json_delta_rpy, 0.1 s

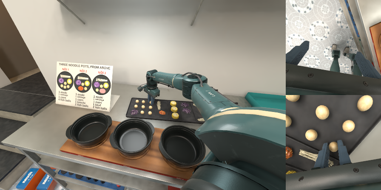R 563 -491 23, 1 -1 -100, 100 0 1, 21. L 508 259 242, 0 0 -100, 0 -100 0, 110. Base. Head -38 35. Camera 99 -54 525, 65 -51 -57, -62 -79 0

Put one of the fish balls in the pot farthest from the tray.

{"right": {"position": {"x": -0.9, "y": 2.0, "z": 14.0}, "grip": 0.16}}
